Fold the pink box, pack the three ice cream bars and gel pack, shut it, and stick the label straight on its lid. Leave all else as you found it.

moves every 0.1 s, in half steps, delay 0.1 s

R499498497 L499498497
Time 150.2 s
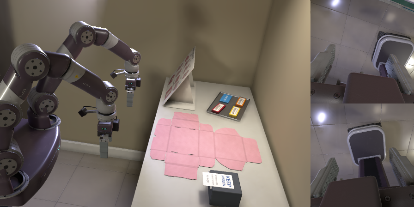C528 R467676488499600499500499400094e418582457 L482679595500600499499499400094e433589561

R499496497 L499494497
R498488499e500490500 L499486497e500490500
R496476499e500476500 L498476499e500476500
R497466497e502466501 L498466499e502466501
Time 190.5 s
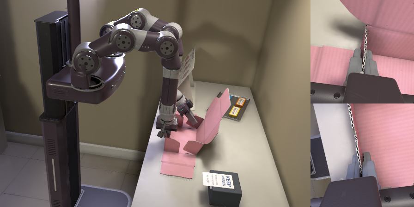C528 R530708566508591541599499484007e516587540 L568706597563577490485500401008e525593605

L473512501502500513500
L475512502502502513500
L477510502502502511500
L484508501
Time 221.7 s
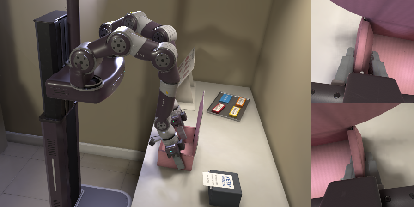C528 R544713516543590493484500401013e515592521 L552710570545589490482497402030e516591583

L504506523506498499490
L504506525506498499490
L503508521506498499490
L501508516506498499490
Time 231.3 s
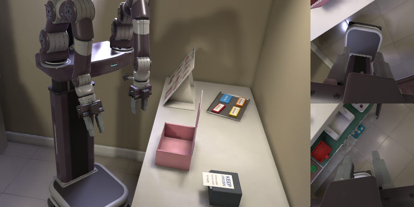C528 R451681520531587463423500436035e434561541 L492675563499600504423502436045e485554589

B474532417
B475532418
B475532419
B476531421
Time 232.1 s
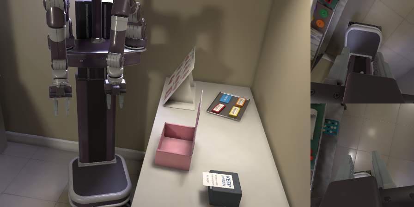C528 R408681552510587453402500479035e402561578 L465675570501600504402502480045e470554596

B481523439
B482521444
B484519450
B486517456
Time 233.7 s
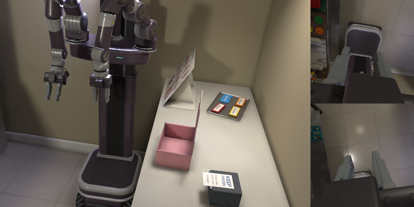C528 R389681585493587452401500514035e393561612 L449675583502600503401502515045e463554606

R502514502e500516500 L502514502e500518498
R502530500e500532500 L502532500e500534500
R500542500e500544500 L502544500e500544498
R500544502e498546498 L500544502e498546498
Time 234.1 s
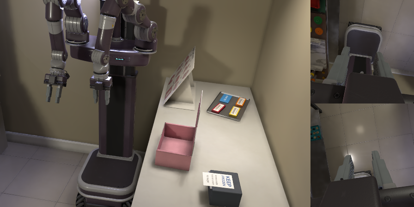C528 R389685585493587452401500514035e393565612 L449679583502600503401502515045e463558605

R502538502e500542500 L500538502e500542500
R502526500e501528504 L502526502e504530503
R502510502
L502500502
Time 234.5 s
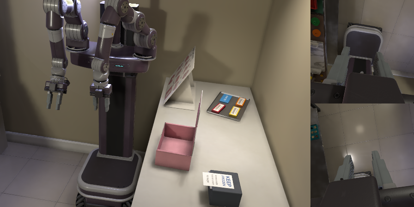C528 R389693585493587452401500514035e393573612 L449687583502600503401502515045e463567606

hold
hold
hold
L541500518500480500503
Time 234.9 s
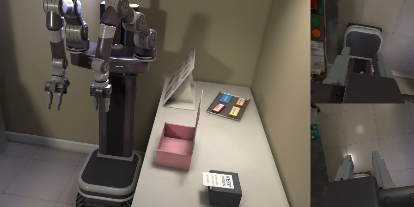C528 R389693585493587452401500514035e393574612 L449687583502600503401502515045e463567606

L583500535502458498505
L599498538502452498500
L599498536503452496500
L601498536503452496500
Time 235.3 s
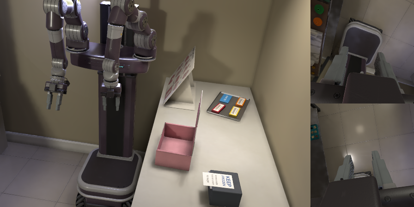C528 R389693585493587452401500514035e393574612 L463688588502600504400502491050e471564604

L599498538505452495504
L599498538505452495500
L599498538505452495500
L596498539505452495500
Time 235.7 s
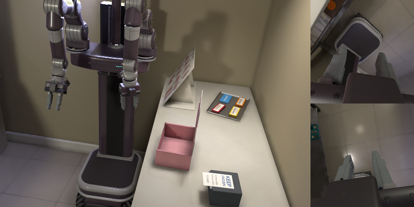C528 R389693585493587452401500514035e393574612 L484687596502600508410505456054e486562602

L596496539505452495504
L596496539507452495500
L594496539507452495500
L594496539507450493500
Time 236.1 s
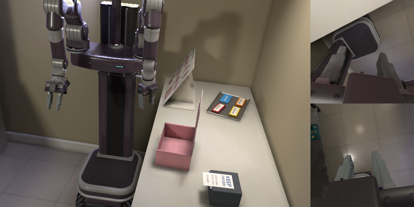C528 R389693585493587452401500514035e393574612 L506688604500599513432509427058e505562603

Re500500498 L596496541509450494505e577502542
L596496541507452493500e577504544
L594498541505452493500e573504541
L597500537506450491500
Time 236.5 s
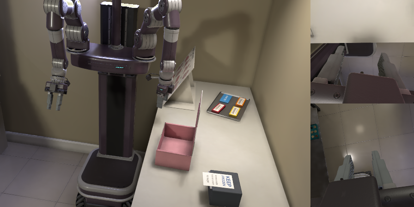C528 R390693585493587452401500514035e393574612 L528688614497598518468516407063e528563613

L599502538506452491504
L596502539504452491500
L596502539504452489500
L598502540502452488500
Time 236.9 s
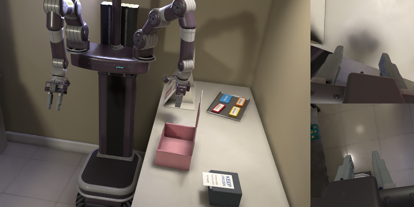C528 R390693585493587452401500514035e393574612 L547689621495598519500519402067e539565620

L598502540501452486500
L596502541501452486500
L596504541501454484500
L595504543499454484500
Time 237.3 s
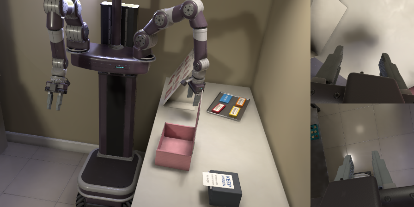C528 R390693585493587452401500514035e393574612 L570690630496598517541518411067e552569632

L593502545497454483500
L592502549498454481500
L592500551498456481500
L592498553498456479500
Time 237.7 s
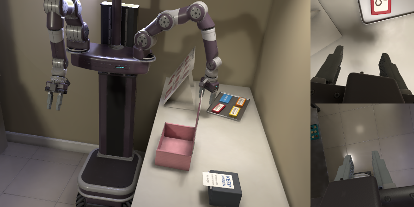C528 R390693585493587452401500514035e393574612 L588691638501599515568511427067e558573639

L584498551498460481500
L553498533498476487500
hold
L502498502501498496500
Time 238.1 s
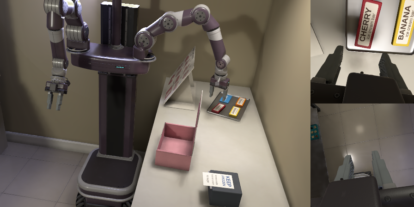C528 R390693585493587452401500514035e393574612 L605692648508599515585501448067e563577647

hold
hold
hold
hold
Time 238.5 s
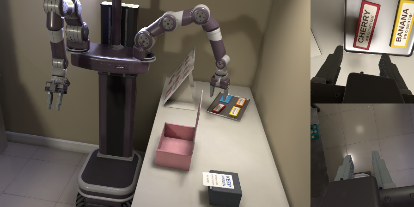C528 R390693585493587452401500514035e393574612 L605692648509598515586500448067e563577647

L498498500
hold
L498496500
hold
hold
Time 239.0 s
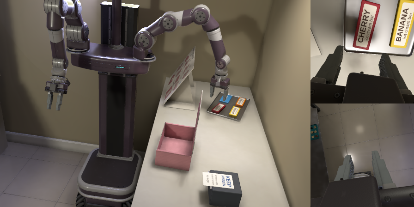C528 R390693585493587452401500514035e393574612 L605691648509598515586500448067e563577647

hold
L511534518500504500500
L524568535500506500496
L527576540500506500500
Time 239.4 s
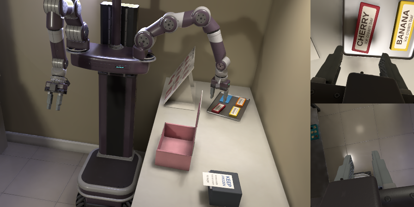C528 R389693585493587452401500514035e393574612 L607697650509598515585500447066e564580647

L522568535500504500496
L513556525
L509544518
L504524509
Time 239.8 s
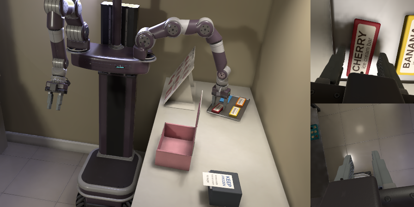C528 R390693585493587452401500514035e393574612 L611711656508599515584501445059e571594652

hold
hold
L498498502498500498480
hold
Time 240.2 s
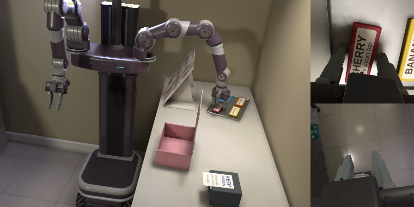C528 R390693585493587452401500514035e393574612 L612713657509599515584500445059e572597652

hold
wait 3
L498494500
L495476495
L492456490
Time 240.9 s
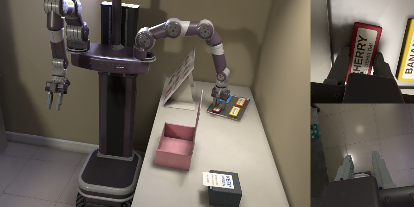C528 R390693585493587452401500514035e393574612 L612712657510599514584500445044e571595652

L490448488
L488450487
L492468490
hold
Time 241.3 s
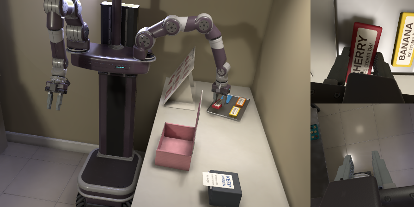C528 R390693585493587452401500514035e393574612 L610703654510598514584499445044e568587651

hold
hold
L469490469499514504500
L437482439499528506500
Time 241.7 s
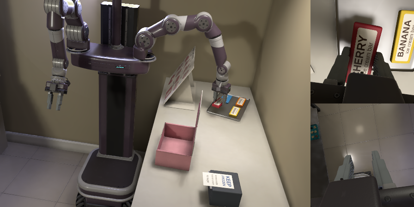C528 R390693585493587452401500514035e393574612 L610702654510599514584500445044e568587651

L425478426499530506500
L423480424498528508500
L425482426498528508500
L424484428496528507500
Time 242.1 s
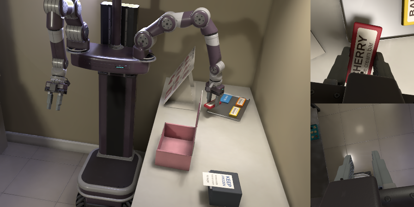C528 R390693585493587452401500514035e393574612 L596698639508599512570503429044e562579641

L423482428495526505500
L421482427497524506500
L420482429497524506500
L420482431497524506500
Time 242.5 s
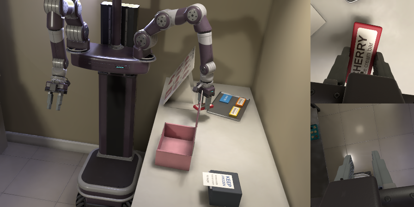C528 R390693585493587452401500514035e393574612 L577694621507599509553504415044e550572627

L419482433499526506500
L418482431499528504500
L420482429501528504500
L424482428501530504500
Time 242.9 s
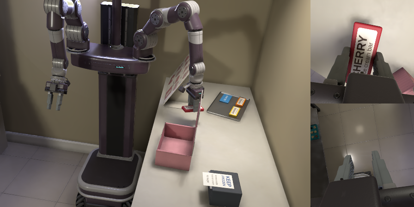C528 R390693585493587452401500514035e393574612 L562691608506600508537505407044e541569620

L432484421500534502500
L439488415500536500500
L451492407498536498500
L462498403497534495500
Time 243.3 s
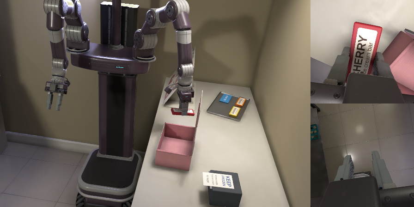C528 R390693585493587452401500514035e393574612 L548688591508599508513507401044e529567610

L475502399495530493500
L486506397493526493500
L494508395489522492500
L499514402489520492500
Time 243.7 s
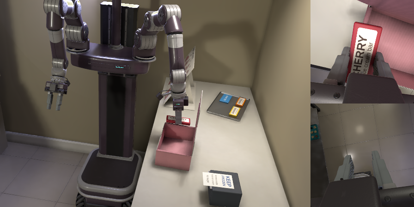C528 R390693585493587452401500514035e393574612 L542688569513599504491505401044e521573600

L504542440493512495500
L507570477
L507582497
L506580501
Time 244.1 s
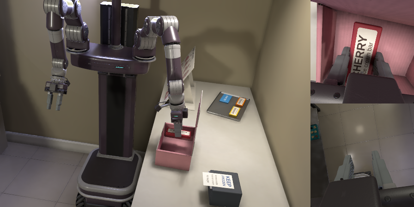C528 R390693585493587452401500514035e393574612 L543698555517599498482501402044e520584593

L504566503
L502550502498500500512
L500526502
L499506504498500500500
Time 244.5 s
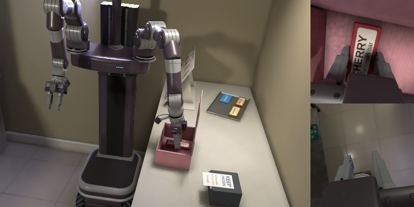C528 R390693585493587452401500514035e393574612 L544713554517599498482501402057e522596589

L500498502
hold
L500496500
L498488502
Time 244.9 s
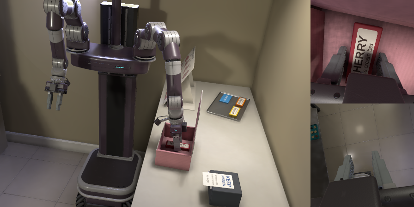C528 R390693585493587452401500514035e393574612 L544714555517598497482500402056e522597589

L498464502
L495440503
Re500500502 L495428503e494440511
L495426503
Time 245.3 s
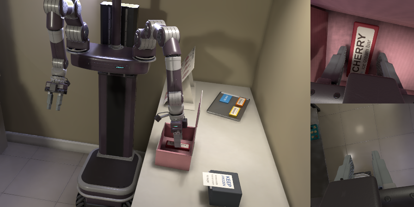C528 R390694585493587452401500514035e393574612 L543705555517598497482500402056e521587591

L496428501
L498434510
L510452545502492502500
L522476586503484507503
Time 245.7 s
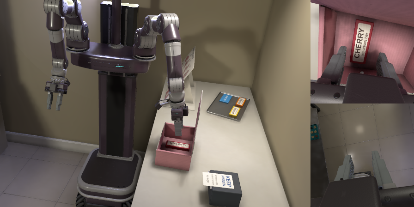C528 R390694585493587452401500514035e393574612 L543692555517598496482500402056e520578595

L526488605503480507500
L526490607501478506500
L524492607501478506500
L526494607503478505503
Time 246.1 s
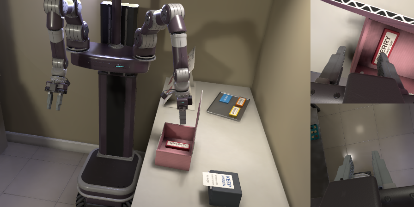C528 R390693585493587452401500514035e393574612 L548688575513599499496499400059e526570604

L531496604505476505500
L540498600506474503500
L558500589504470501500
L577502576502468500500
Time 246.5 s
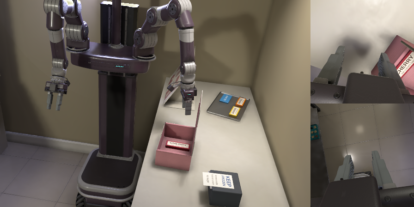C528 R390693585493587452401500514035e393574612 L557687600509600503516502401062e537566618

L590504561500466498500
L596502550499464496504
L601500544499462496500
L601500544501460496500
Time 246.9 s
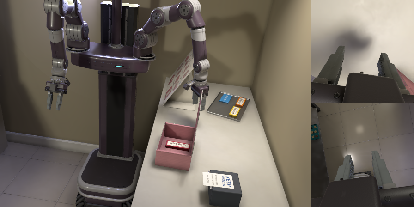C528 R390693585493587452401500514035e393574612 L574688611508600504538501408064e546568625

L599502546503460496500
L599502548505460497500
L598504552505462497500
L596506551505462495500
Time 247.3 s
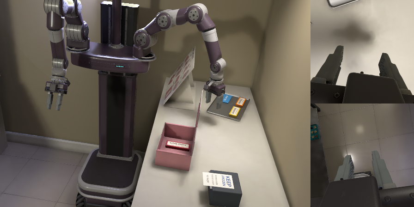C528 R390693585493587452401500514035e393574612 L595689620507599508564502423066e557574632

L595506553505462495500
L595504553503464494500
L595504553504466493500
L588506550504470493500
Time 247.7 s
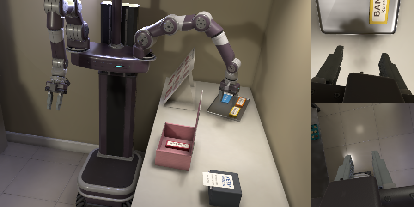C528 R390693585493587452401500514035e393574612 L616690631506599513583502444066e566585638

L555504533503480494500
hold
L502496500501500496500
L498496500
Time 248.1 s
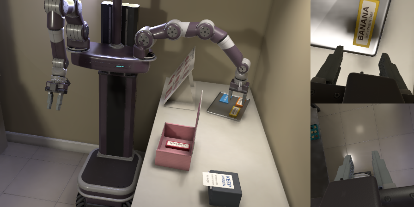C528 R390693585493587452401500514035e393574612 L629692638506599516590501457066e571594642

hold
L501504504
L509526518
L514546533
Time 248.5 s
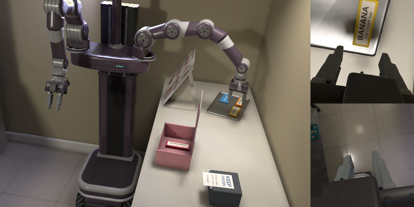C528 R390693585493587452401500514035e393574612 L629692638507598516590500457066e571596643

L517556540
L517556538500502498496
L512550533
L509542526500500498496
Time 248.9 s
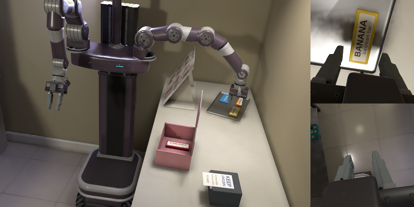C528 R390693585493587452401500514035e393574612 L633705646507598516590500456062e574608647

L507538518
L504532513
L500518508
hold
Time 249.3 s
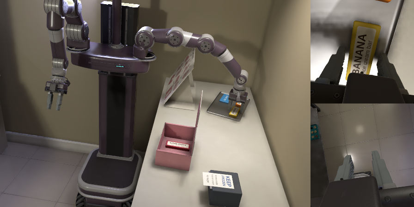C528 R390693585493587452401500514035e393574612 L635712649507598516590500456059e575615648

hold
L500498500500502500480
L500498500
hold
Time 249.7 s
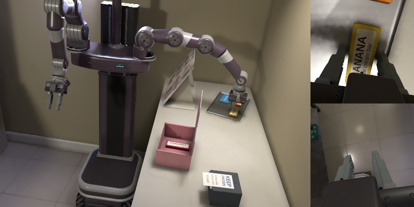C528 R390693585493587452401500514035e393574612 L635713649508598516590500456055e575616649

hold
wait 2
L498494502
L495476495
L492456488
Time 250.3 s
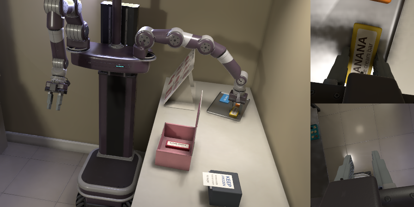C528 R390693585493587452401500514035e393574612 L635713649508598516590500456045e575616649

L491446486
L491448486
L493468493
L496488499
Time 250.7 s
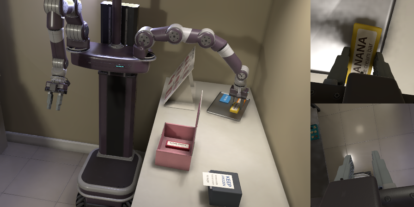C528 R390693585493587452401500514035e393574612 L633703646508598516590500456045e574605647

hold
hold
L461494478499506506500
L423488456498516512500
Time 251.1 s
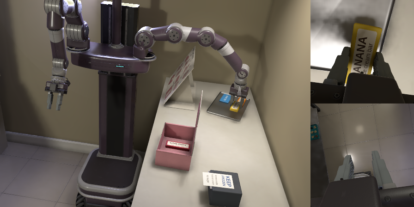C528 R390693585493587452401500514035e393574612 L633702646508598516590500456045e574604647

L406486449500520512500
L404486449498520512500
L406488451496520511500
L407488453495522507500
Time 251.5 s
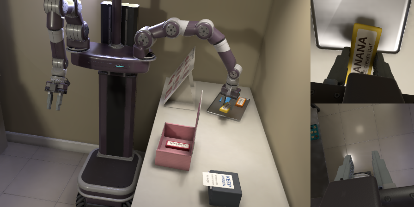C528 R390693585493587452401500514035e393574612 L615700636503599514583506444045e569592640

L407490453491524502500
L406488451490524498500
L406486449489524496500
L408484447487524493500
